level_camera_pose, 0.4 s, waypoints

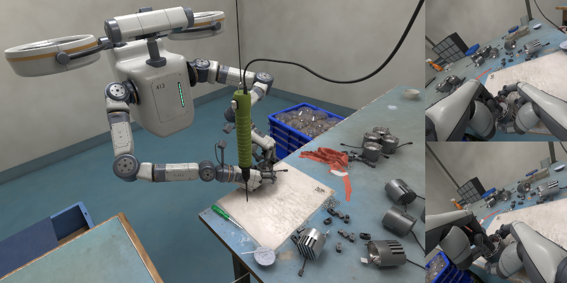R 127 580 698, 66 40 63, 69 1 -73, 51, tips 15 14 124, 23 79 125, 6 81 125, -10 43 56, -22 42 51. L 125 558 702, 3 98 -19, -88 11 46, 0, tips 21 -44 80, 18 -47 124, 6 -44 75, -10 -40 66, -22 -39 60. Camera 614, -6 52 85, 99 11 0
R532645424566540563569501427051t500500500i500500500m500500500r500500500l500500500 L531640425503598481412511546000t500500500i500500500m500500500r500500500l500500500

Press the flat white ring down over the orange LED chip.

R532645424566540563569501427036t498508499i500496500m500496499 L532640426503598482412511546000i499498500
